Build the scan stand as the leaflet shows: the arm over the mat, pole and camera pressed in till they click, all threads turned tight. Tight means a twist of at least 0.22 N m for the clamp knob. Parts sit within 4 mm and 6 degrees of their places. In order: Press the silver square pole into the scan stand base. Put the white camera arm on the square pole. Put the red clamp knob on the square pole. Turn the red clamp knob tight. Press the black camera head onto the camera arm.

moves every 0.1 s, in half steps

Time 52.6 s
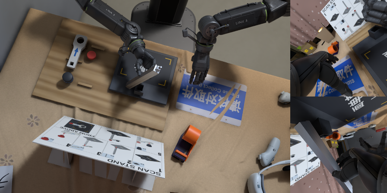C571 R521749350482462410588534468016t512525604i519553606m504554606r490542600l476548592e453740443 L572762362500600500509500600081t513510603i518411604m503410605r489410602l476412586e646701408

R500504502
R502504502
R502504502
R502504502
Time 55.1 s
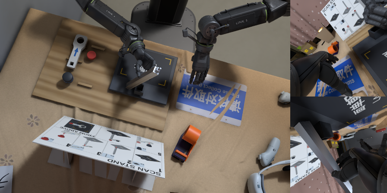C571 R521751350482461410588534467016t513524605i519552605m504553605r490542600l476547592e453742443 L572762362500600500509500600081t513510603i518411604m503410605r489410602l476412586e646701408

hold
hold
R500504504
R500508504
R500510502
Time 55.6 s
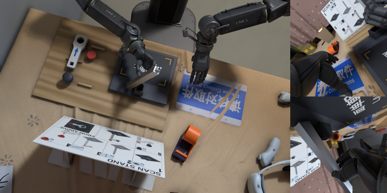C571 R521751350482461410588534467016t513524605i519552605m504553605r490542600l476547592e453742443 L572762362500600500509500600081t513510603i518411604m503410605r489410602l476412586e646701408

R500512502
R500512502
R498514502
R498516502
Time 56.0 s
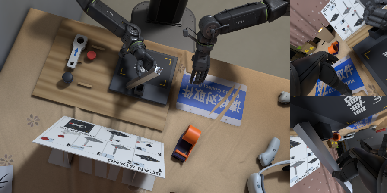C571 R522752350482461410588534467016t512524605i519551605m504553605r490542600l476547592e453743443 L572762362500600500509500600081t513510603i518411604m503410605r489410602l476412586e646701408

R496518504
R496520504t511535483m500489495
R496520504t506536482i498481492
R496522502
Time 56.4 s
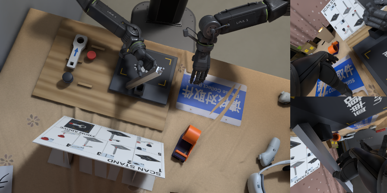C571 R522752350482460410588534467016t508524604i519552605m502554606r490542600l476547592e454743443 L573762362500600500509500600081t513510603i518411604m503410605r489410602l476412586e646701408

R494524502
R494522504
R496516504
R498510504
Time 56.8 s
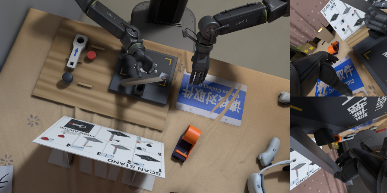C571 R521755349482461410588534468015t505525604i520550605m503555606r490544600l476547592e454744443 L572762362500600500509500600081t513510603i518411604m503410605r489410602l476412586e646701408

R500508504
R500508504i497484493
hold
hold
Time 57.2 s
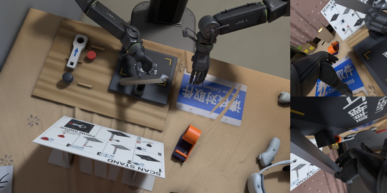C571 R521756350482461410588534468015t504525603i520549605m503555606r489544601l476547592e454745443 L572762362500600500509500600081t513510603i518411604m503410605r489410602l476412586e646701408

Rt514535483
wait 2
R502500502t515535483r501497499
R502498502
hold
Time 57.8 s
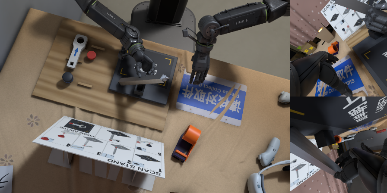C571 R521756350482461410588534468015t505525604i520549605m503555606r490544601l476548592e454745443 L572762362500600500509500600081t513510603i518411604m503410605r489410602l476412586e646701408

hold
R502492504t516535482r500498499
R502484504
R500468506500500496500
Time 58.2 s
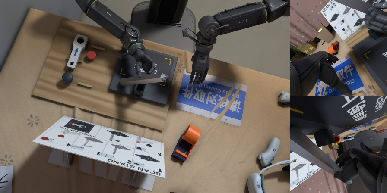C571 R521756350482462409588534468015t506525604i520549605m503555606r490544600l476547592e453744443 L572762362500600500509500600081t513510603i518411604m503410605r489410602l476412586e646701408

R500454508502502494500e494468498
R498450512510504488500i496482492r500500501e492462500
R498454514516506484500t510534483i496479491
R498466518522506478500
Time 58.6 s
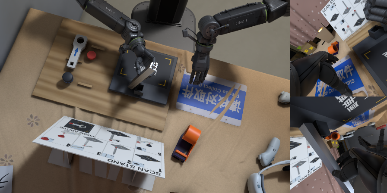C571 R520749351479466408589532468016t513526604i519554606m503554606r490542600l476547592e452738444 L572762362500600500509500600081t513510603i518411604m503410605r489410602l476412586e646701408

R500476518524506476500t506533483i499477490m501489496
R500484518524506474500
R498490518524508474500t504533483r500501501
R498494520526508474500
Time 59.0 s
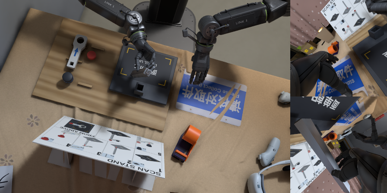C571 R520745354472484405592523468016t515525604i524553606m504555606r490542601l476548592e451734445 L572762362500600500509500600081t513510603i518411604m503410605r489410602l476412586e646701408

R496498520526508474500t501533483i492479491r500501500
R496500520526508472500t503532484m500487494r500502500
R496504522526508472500
R496506522526508474500t508532484i490479491m501484493r500498499
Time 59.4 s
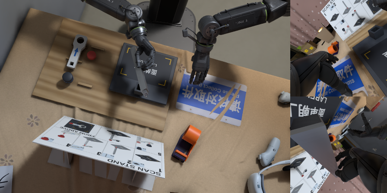C571 R518746358465508407593512466003t504534601i528550605m503550604r490544601l476547592e450732446 L572762362500600500509500600081t513510603i518411604m503410605r489410602l476412586e646701408

R494510522526508474500t513525488i489476489m501489496r500498499l500497500
R494510522526508474500t515522489i490473487
R494512522526508474500t515524488i496472488m501492497r500499500
R494514522526508474500t514527486i496469485
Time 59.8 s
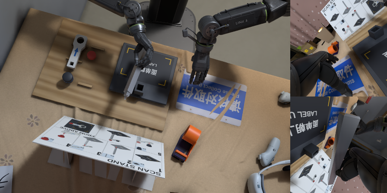C571 R517749361464527411593504463006t505532602i520555607m503548604r490543600l476545592e448730448 L572762362500600500509500600081t513510603i518411604m503410605r489410602l476412586e646701408

R494516522526506474500
R494516522526506474500i497470487m500496498r500499500
R494516522526508474500e492486512
R494516520526508474500i497469485e494490512
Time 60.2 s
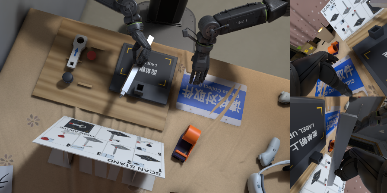C571 R516753366467549420591494459008t508531603i519556607m503547604r490541600l476545592e447729451 L572762362500600500509500600081t513510603i518411604m503410605r489410602l476412586e646701408

R494516520526508474500i497467484r500499500e494494512
R492516520526508474500e492494514
R492518520526508474500i497468485m501497499e494498514
R494516518526508474500e492496512
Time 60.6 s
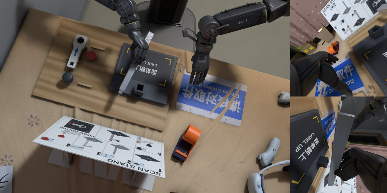C571 R514757369472567431587487453008t508531603i520556607m503546604r490540600l476545592e446728454 L572762362500600500509500600081t513510603i518411604m503410605r489410602l476412586e646701408

R494516516526508474500
R494514516526508474500i496467484m500498499r500499500
R494514516526508474500
R494516516526506476500
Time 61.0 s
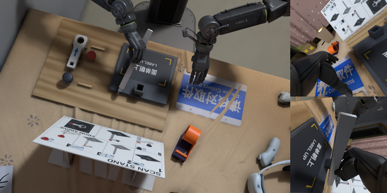C571 R513761372481581445582482446007t508531603i520556607m503546604r490540600l476545592e444727456 L572762362500600500509500600081t513510603i518411604m503410605r489410602l476412586e646701408

R494516514524506476500
R494518512520506480500
R496520512516506484500
R498522510510502490500t509529485m500499501r500501500
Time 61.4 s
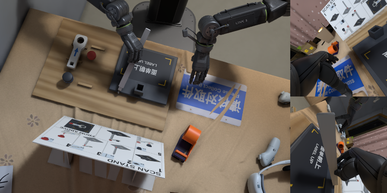C571 R512765375490590456578479440008t509530603i520556607m503547603r490539600l476545592e444728458 L572762362500600500509500600081t513510603i518411604m503410605r489410602l476412586e646701408

R498520508506502496500
R500516506t508527487i496469485m500501502
Rt507521491i496473488m500503503
R502504500502500498500m500504503
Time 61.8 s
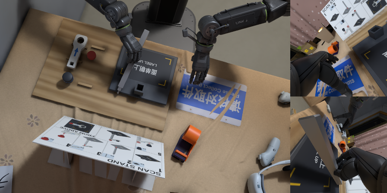C571 R512768376492591459577479439009t509529604i520555607m503546603r490540600l476545592e443729459 L572762362500600500509500600081t513510603i518411604m503410605r489410602l476412586e646701408

R502500500i496473488
Rt506523490m500505503
hold
hold
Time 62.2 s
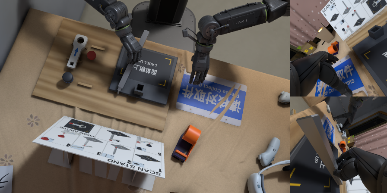C571 R512768376492591459577479439009t510529604i520555607m503546603r490540600l476545592e443729459 L572762362500600500509500600081t513510603i518411604m503410605r489410602l476412586e646701408

R502500502498500500500
R502504504496500502500t505523491m500506504
R502510506494500504500
R502512506492500504500
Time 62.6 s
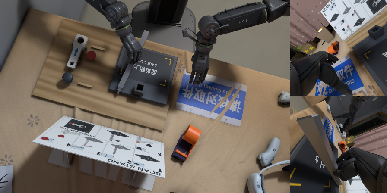C571 R512769376491590457577478440009t510528604i519555607m503546603r490540600l476545592e443729459 L572762362500600500509500600081t513510603i518411604m503410605r489410602l476412586e646701408

R504514506492500504500t504523490m500507504
R504512506492500502500
R504512506492500502500
R504512506492500502500
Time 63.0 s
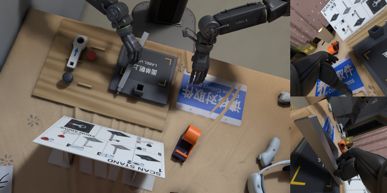C571 R512771376490587452577477441009t510529604i519555607m503546603r490540600l476545592e443731460 L572762362500600500509500600081t513510603i518411604m503410605r489410602l476412586e646701408

R504512506490500504500
R504512506490500504500
R504512506492500504500t503523490m500508504
R504512506492500502500
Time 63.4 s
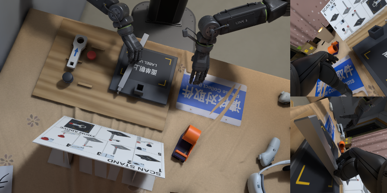C571 R513773377487583446578475442009t509529604i519555607m503546603r490540600l476545592e443733461 L572762362500600500509500600081t513510603i518411604m503410605r489410602l476412586e646701408

R504514506492500502500
R504514506492500502500
R504514506490500504500
R502512504490500504500
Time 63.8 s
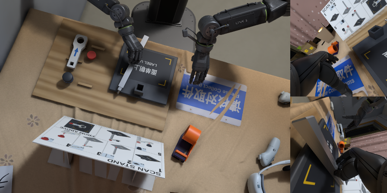C571 R513776378486580441578473444009t509529604i519555607m503546603r490540600l476545592e443735462 L572762362500600500509500600081t513510603i518411604m503410605r489410602l476412586e646701408

R502510504492500504500
R502508504t502523490
R502506502
hold
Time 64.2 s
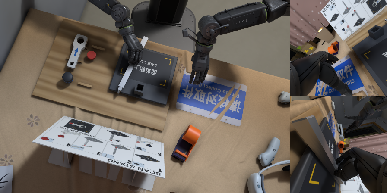C571 R513777378484577438579472445009t508529604i519555607m503546603r490540600l476545592e443737462 L572762362500600500509500600081t513510603i518411604m503410605r489410602l476412586e646701408

R502498502t504526487i497471486
Rt504527487i497470486m500507505
hold
hold
Rt503527487
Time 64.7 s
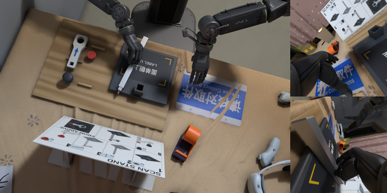C571 R513777378484577438579472445009t508529604i519555607m503546604r490540600l476545592e443737462 L572762362500600500509500600081t513510603i518411604m503410605r489410602l476412586e646701408

hold
Rt502518493i498480493m500504503
Rt501504499i499495499m500501501
Rt500499500i499501500m500501500r500501500l500501500
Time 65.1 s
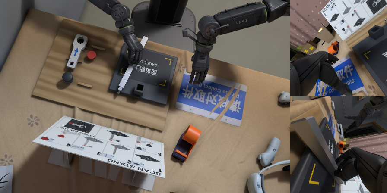C571 R513777378484577438579472445010t508528604i520556607m503546604r490540600l476545592e443737462 L572762362500600500509500600081t513510603i518411604m503410605r489410602l476412586e646701408

Rt500499500i499501500m500502500r500502500l500502500
Rt500499499i500502499m500503500r500503500l500503500
Rt500498499i500502499m500504500r500503500l500503500
Rt502494500i499505499m500509501r500510501l500508500
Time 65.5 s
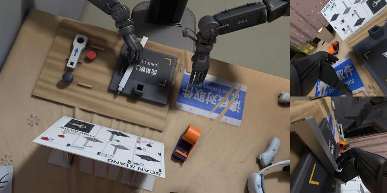C571 R513777378484578439579472445016t508526603i520559606m503549604r490544600l476548592e443737462 L572762362500600500509500600081t513510603i518411604m503410605r489410602l476412586e646701408

Rt503489501i499507499m500513501r500515501l500513500
Rt504487501i499509499m500515501r500518501l500518500
Ri499505500r500512501l500512500
Rr500509501l501509500
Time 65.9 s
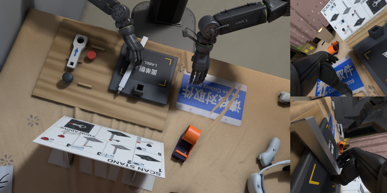C571 R513777378484578439579472445041t512513604i518567606m503565605r490563602l476566592e443737462 L572762362500600500509500600081t513510603i518411604m503410605r489410602l476412586e646701408

hold
Ri500499499r500503500
Rt501500500
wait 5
R502492502
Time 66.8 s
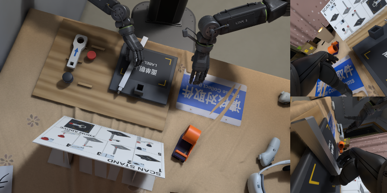C571 R513777378484578439579472445041t513512604i518566605m503566605r490567602l477569592e443737462 L572762362500600500509500600081t513510603i518411604m503410605r489410602l476412586e646701408

R502486502502498500500
R502478502510496498500
R502476502518492498500
R504480502528490496500
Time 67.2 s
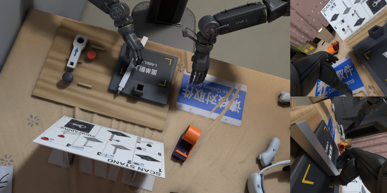C571 R513774378487582444580476445041t513512604i518566605m503566605r490567602l477569592e443734462 L572762362500600500509500600081t513510603i518411604m503410605r489410602l476412586e646701408

R506484504532488496500
R506488504536486496500
R506492506536486494500
R508496506538484494500
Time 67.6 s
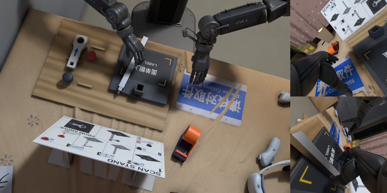C571 R514773379493593463584485448041t513512604i518566605m503566605r490567602l477569592e444729459 L572762362500600500509500600081t513510603i518411604m503410605r489410602l476412586e646701408

R508500506538484494500
R508502504538484494500
R508504504536486496500
R508506504534488496500
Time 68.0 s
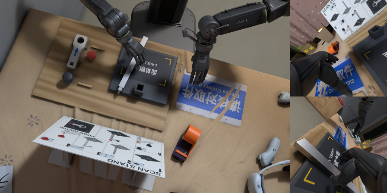C571 R515774380498599485589495454041t513512604i518566605m503566605r490567602l477569592e446728453 L572762362500600500509500600081t513510603i518411604m503410605r489410602l476412586e646701408

R506510504530488496500
R504514504526490496500
R504516504520492498500
R504516504e508500484
